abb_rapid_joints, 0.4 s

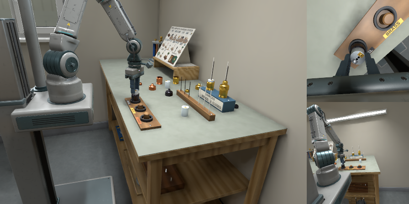R joints -50 21 -46 138 30 31 21, 386 52 80, 0 0 -100, -66 -75 0, 33. Torso joints 551. Base. Camera 215 -931 432, 25 89 -39, 97 -26 2
MoveAbsJ [-49.6,20.9,-45.6,137.5,30.1,31.1,20.7], vmax, fine, tool0;
g_MoveTo 32.5;
Set_torso [550.8];
Set_base [0.0,0.0,0.0];

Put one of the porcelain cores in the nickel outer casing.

MoveAbsJ [-47.6,22.3,-43.5,137.8,32.3,29.7,18.7], vmax, fine, tool0;
g_MoveTo 22.5;
